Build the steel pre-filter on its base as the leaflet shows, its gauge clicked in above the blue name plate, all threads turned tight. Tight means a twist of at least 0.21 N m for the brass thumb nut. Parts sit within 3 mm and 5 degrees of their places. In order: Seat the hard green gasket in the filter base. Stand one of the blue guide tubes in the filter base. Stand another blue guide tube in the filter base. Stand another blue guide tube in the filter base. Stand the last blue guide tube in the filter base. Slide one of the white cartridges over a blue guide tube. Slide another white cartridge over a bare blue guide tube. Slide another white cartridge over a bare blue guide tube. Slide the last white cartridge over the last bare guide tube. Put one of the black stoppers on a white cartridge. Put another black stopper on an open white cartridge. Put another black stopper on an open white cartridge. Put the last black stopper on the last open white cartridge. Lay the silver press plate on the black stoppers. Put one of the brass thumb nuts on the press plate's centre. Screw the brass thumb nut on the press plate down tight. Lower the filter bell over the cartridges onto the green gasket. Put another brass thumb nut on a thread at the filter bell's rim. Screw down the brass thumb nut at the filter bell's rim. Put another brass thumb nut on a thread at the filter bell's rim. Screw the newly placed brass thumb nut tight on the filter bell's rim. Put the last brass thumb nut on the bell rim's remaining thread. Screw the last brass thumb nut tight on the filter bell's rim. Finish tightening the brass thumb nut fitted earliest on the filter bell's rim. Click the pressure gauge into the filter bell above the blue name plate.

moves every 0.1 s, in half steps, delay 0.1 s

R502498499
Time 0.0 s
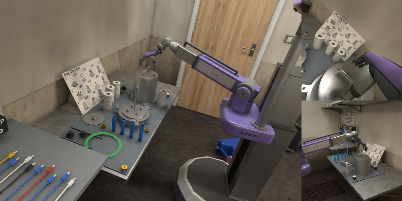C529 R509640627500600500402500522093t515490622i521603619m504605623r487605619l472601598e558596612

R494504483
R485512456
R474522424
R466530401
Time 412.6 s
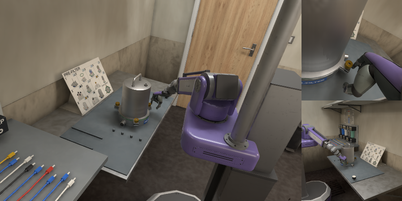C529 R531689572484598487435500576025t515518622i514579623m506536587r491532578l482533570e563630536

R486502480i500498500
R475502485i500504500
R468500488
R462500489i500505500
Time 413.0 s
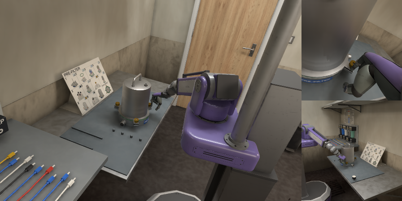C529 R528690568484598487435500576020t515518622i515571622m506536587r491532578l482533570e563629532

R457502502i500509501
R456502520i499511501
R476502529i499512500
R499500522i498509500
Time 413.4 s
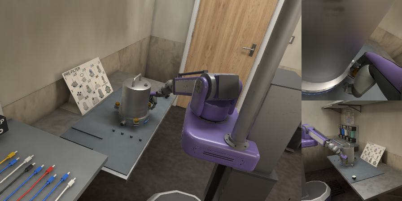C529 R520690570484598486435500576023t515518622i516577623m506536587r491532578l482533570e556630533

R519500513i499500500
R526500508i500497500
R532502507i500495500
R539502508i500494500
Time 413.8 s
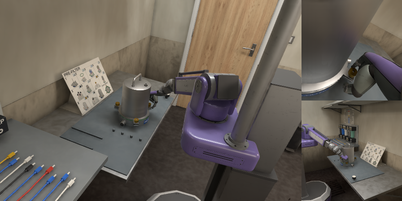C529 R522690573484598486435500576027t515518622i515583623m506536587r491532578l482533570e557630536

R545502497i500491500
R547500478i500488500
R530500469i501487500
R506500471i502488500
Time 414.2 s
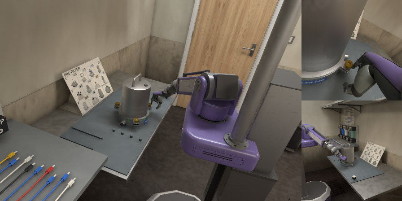C529 R530690573484598487435500576027t515518622i514582623m506536587r491532578l482533570e564630536

R485502481i501498500
R475502485i500503500
R467502486i499505500
R462502489
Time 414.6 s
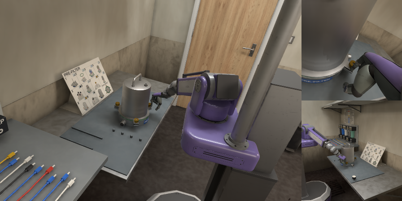C529 R528690568484598487435500576020t515518622i516570622m506536587r491532578l482533570e562630532

R457502502i499509501
R456502520i499512501
R469500523i499513500
R486500513i499510499
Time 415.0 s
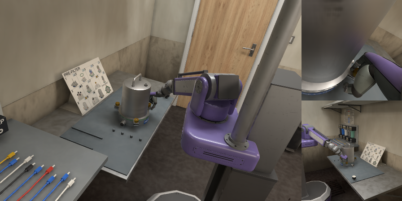C529 R519690570484598486435500576023t515518622i515577623m506536587r491532578l482533570e556630533

R499500503i500501500
Ri500496500
hold
R504500498
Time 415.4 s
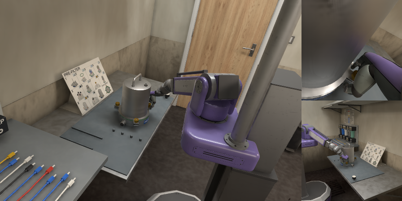C529 R519690571484598486435500576025t515518622i515579623m506536587r491532578l482533570e554630535

R511500504
R518500510
R525502511
R528502509
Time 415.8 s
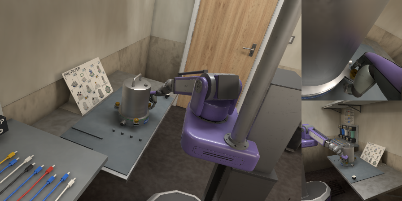C529 R521690572484598486435500576024t515518622i515578623m506536587r491532578l482533570e556630536

R537502509
R542500505i500494500
R547500487i500490500
R539500471i500488500
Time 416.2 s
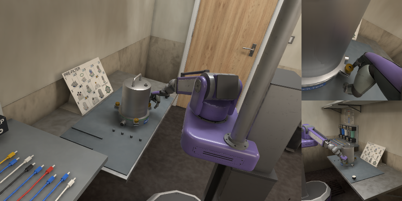C529 R527690574484598486435500576028t515518622i515585622m506536587r491532578l482533570e561630537

R518502467i501487500
R495502476i501491500
R479502483i500501500
R471502485i500504500
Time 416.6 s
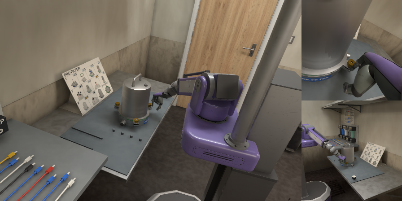C529 R530690569484598487435500576021t515518622i515572623m506536587r491532578l482533570e564630533

R466500487i500505500
R460500494i500508501
R456502514i499511501
R463502526i499513501
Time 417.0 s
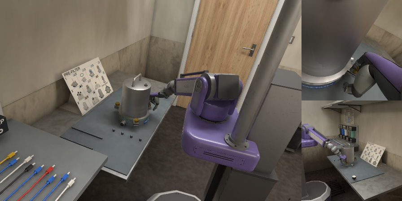C529 R523690567484598486435500576020t515518622i516569623m506536587r491532578l482533570e559630531

R487502528i498513500
R510500517i499505500
R524500509i500498500
R528500507i500495500
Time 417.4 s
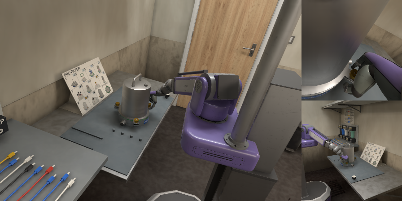C529 R521690572484598486435500576026t515518622i515582623m506536587r491532578l482533570e556630536

R535502508
R542502505i500493500
R547500487i500490500
R540500473i501487500
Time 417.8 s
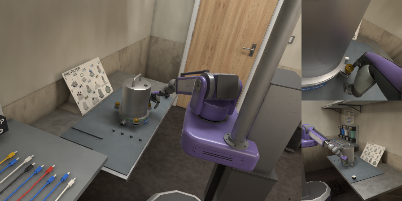C529 R527690574484598487435500576028t515518622i514585623m506536587r491532578l482533570e561630537

R519500469i501487500
R495502476i501490499
R478502481i500501500
R471502485i500505500
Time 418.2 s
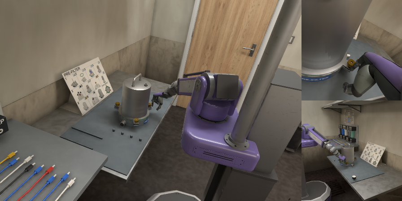C529 R530690569484598487435500576021t515518622i515571622m506536587r491532578l482533570e564630533

R466502487
R461502496i500508501
R458502513i499511501
R463502526i499513501
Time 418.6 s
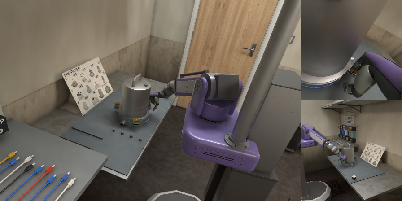C529 R523690568484598486435500576020t515518622i516569622m506536587r491532578l482533570e559630531

R486502526i498513500
R508500518
R525498511i500498500
R530500508i500495500
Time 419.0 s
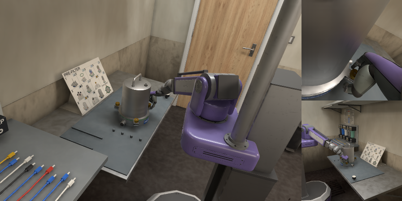C529 R521690572484598486435500576026t515518622i515582623m506536587r491532578l482533570e556630536

R535502508
R541502503i500493500
R547502487i500490500
R540500473i500488500
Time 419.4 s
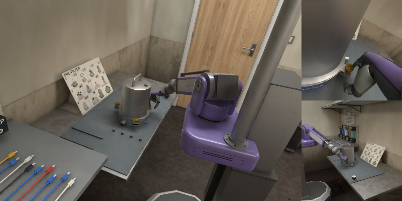C529 R527690574484598487435500576028t515518622i514585623m506536587r491532578l482533570e561630537

R519500469i501487500
R495502476
R478502481i500501500
R471502485i500504500
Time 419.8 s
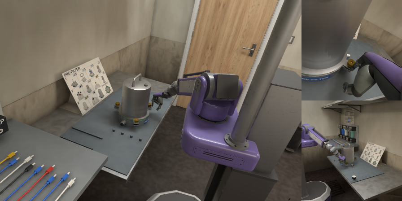C529 R530690569484598487435500576021t515518622i515572623m506536587r491532578l482533570e564630533

R466502487i500505500
R460502494i500508501
R456502514i500511501
R461502525i499513501
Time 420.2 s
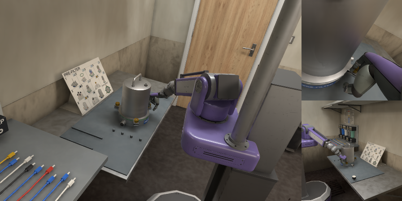C529 R523690567484598486435500576020t515518622i516569623m506536587r491532578l482533570e559630531

R476502520i498513500
R492500506i499505500
Ri500498500
Ri500495500
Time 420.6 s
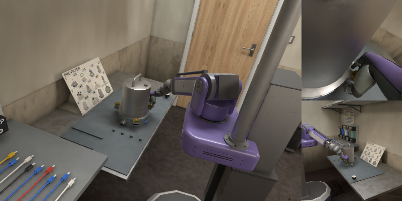C529 R518690571484598486435500576026t515518622i515582623m506536587r491532578l482533570e554630535

hold
hold
hold
R509500505
R518500510
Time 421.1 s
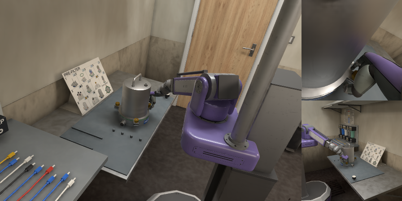C529 R518690571484598486435500576024t515518622i515577623m506536587r491532578l482533570e554630535

R524500509
R528502507
R535502508
R543502507i499495500
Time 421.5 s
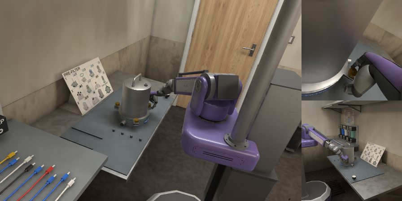C529 R523690573484598486435500576027t515518622i516583623m506536587r491532578l482533570e557630536

R547500492i499491500
R544500475i500488500
R523500468i501487500
R501502473i502489500
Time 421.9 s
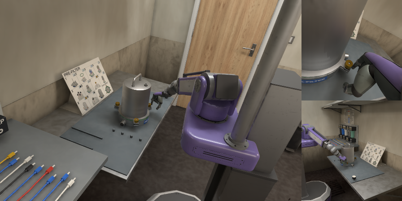C529 R531690572484598487435500576024t515518622i514578623m506536587r491532578l482533570e564630536

R483502482i501500500
R474502486i500504500
R466502487
R459502492i499507500
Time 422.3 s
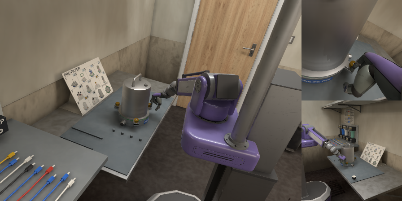C529 R527690568484598487435500576020t515518622i515570622m506536587r491532578l482533570e562630532

R456502509i499511501
R461502525i499513501
R482502528i499514500
R505500520i499508500
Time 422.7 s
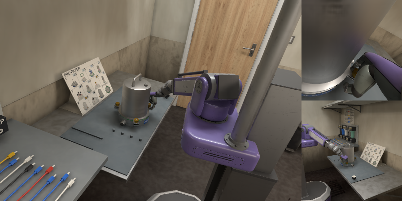C529 R519691570484598486435500576024t515518622i515578623m506536587r491532578l482533570e556630533

R522498510i500499500
R528500507i500496500
R535502508i500495500
R540502506i500494500
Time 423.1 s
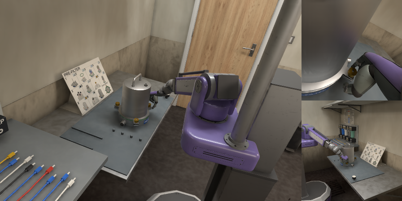C529 R523690573484598486435500576027t515518622i515583623m506536587r491532578l482533570e557630536

R544500491i500491500
R543500474i500488500
R523502469i501487500
R501502473i502488500
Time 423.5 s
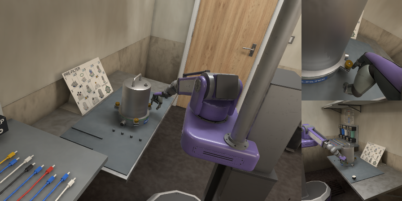C529 R531690572484598487435500576025t515518622i514579623m506536587r491532578l482533570e564630535

R480502481i500498500
R473502484i500503500
R468502488i500505500
R462502493i500508501
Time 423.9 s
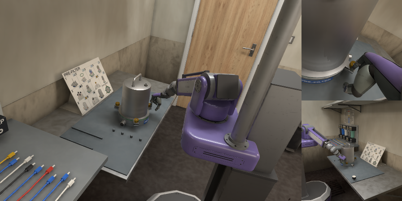C529 R527690568484598487435500576020t515518622i515569622m506536587r491532578l482533570e562630532

R456502509i499511501
R458502524i499514501
R481502526i498516500
R507500519i499508499
